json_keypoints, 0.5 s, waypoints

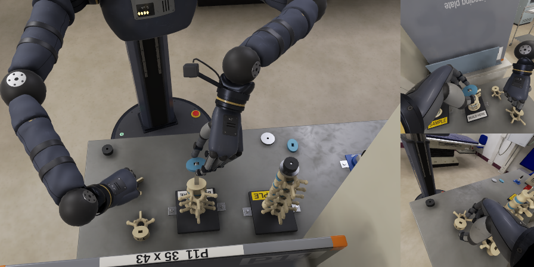R 552 -230 76, -34 -12 -93, -34 94 0, 25, tips 15 19 124, 15 75 125, 6 43 74, -10 40 66, -22 39 60. L 647 -46 252, -8 -45 -89, -99 17 0, 16, tips 16 -25 125, 15 -68 125, 7 -44 67, -10 -41 61, -21 -40 55. Base. Camera 1014 -174 926, -53 19 -82, 33 94 1
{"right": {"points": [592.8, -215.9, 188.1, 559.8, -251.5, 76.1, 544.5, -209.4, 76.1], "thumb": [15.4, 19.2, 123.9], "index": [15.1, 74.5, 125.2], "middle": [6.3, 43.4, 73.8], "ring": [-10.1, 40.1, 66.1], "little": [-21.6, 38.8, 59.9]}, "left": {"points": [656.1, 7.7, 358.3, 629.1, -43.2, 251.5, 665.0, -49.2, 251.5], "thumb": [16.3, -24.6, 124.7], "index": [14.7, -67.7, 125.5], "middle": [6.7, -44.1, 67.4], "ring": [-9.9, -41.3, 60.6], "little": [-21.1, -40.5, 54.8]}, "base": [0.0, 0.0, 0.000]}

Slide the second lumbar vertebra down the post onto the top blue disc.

{"right": {"points": [592.7, -215.9, 188.1, 559.7, -251.4, 76.0, 544.5, -209.5, 76.1], "thumb": [15.5, 19.0, 123.9], "index": [15.1, 73.6, 125.2], "middle": [6.3, 43.5, 73.3], "ring": [-10.1, 40.2, 65.8], "little": [-21.3, 38.7, 59.9]}, "left": {"points": [656.3, 8.0, 345.8, 636.7, -44.1, 239.0, 657.9, -47.7, 239.0], "thumb": [15.3, -29.6, 123.7], "index": [15.6, -62.7, 124.4], "middle": [6.6, -43.7, 67.0], "ring": [-10.0, -41.3, 60.6], "little": [-21.1, -40.3, 54.3]}, "base": [-0.1, 0.0, 0.000]}
